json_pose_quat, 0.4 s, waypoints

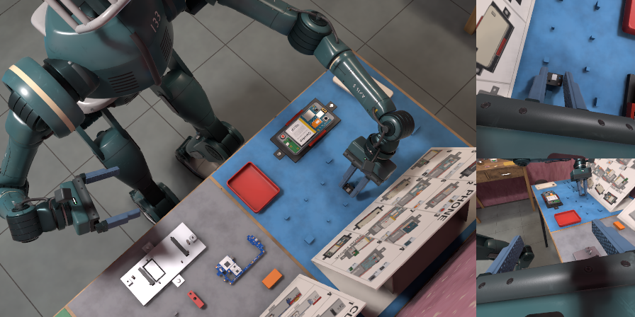R 288 -232 201, 34 88 -32, 94 -30 18, 110. L 615 157 29, -4 -57 -82, -100 6 0, 26. Base. Camera 791 -321 1400, -29 24 -93, 73 68 -5
{"right": {"position": [0.288, -0.232, 0.201], "rotation": [0.280, -0.624, -0.521, -0.511], "gripper": 0.110}, "left": {"position": [0.615, 0.157, 0.029], "rotation": [0.221, 0.655, -0.693, 0.205], "gripper": 0.026}, "base": [0.000, 0.000, 0.000]}

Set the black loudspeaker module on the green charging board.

{"left": {"position": [0.551, 0.155, 0.054], "rotation": [0.222, 0.655, -0.693, 0.204], "gripper": 0.022}}
